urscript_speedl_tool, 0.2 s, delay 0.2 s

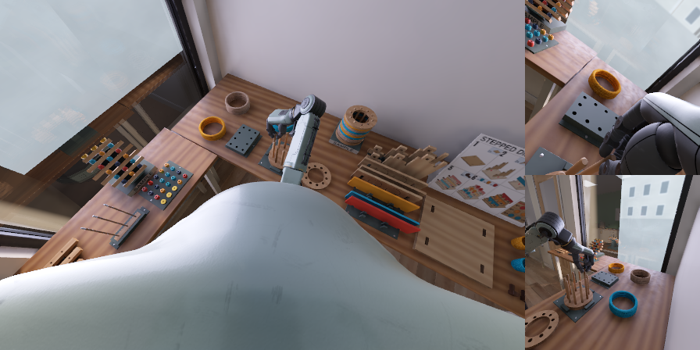R 64 714 559, -1 100 1, -81 -2 58, 3, tips 20 45 149, 31 67 150, 8 67 150, -13 48 77. Base. Head 5 64. Camera 1712, 0 90 44, 100 0 0

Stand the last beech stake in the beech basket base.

speedl(in_tool([-0.001, -0.006, 0.015, 0.00, 0.00, 0.00]), a=5)
rq_move(255)
set_thumb([0.000, 0.000, 0.000])
set_index([0.000, 0.000, 0.000])
set_middle([0.000, 0.000, 0.000])
set_ring([0.000, 0.000, 0.000])
set_base([0.000, 0.000, 0.00])
set_head([0.00, 0.00])
